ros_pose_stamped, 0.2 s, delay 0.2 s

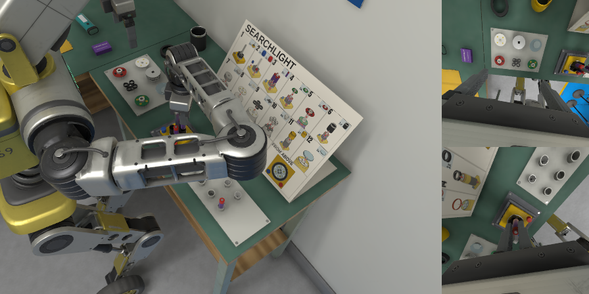R 340 -62 112, -1 0 -100, -61 -79 0, 13. L 295 215 216, 0 0 -100, 0 -100 0, 110. Base. Camera 89 -610 860, 32 46 -83, 87 -49 6
right_pose: {position: {x: 0.3402, y: -0.0624, z: 0.1119}, orientation: {x: 0.946, y: -0.324, z: -0.002, w: 0.002}}
right_gripper: {position: 0.0127}
left_pose: {position: {x: 0.2954, y: 0.2153, z: 0.2164}, orientation: {x: -1.000, y: 0.000, z: -0.001, w: 0.000}}
left_gripper: {position: 0.1100}
base: {forward: 0.0000, left: 0.0000, turn_left: 0.000}

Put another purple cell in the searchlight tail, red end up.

right_pose: {position: {x: 0.3414, y: -0.0559, z: 0.1072}, orientation: {x: 0.944, y: -0.331, z: -0.002, w: 0.001}}
right_gripper: {position: 0.0086}
left_pose: {position: {x: 0.2952, y: 0.2153, z: 0.2162}, orientation: {x: -1.000, y: -0.001, z: -0.001, w: 0.000}}
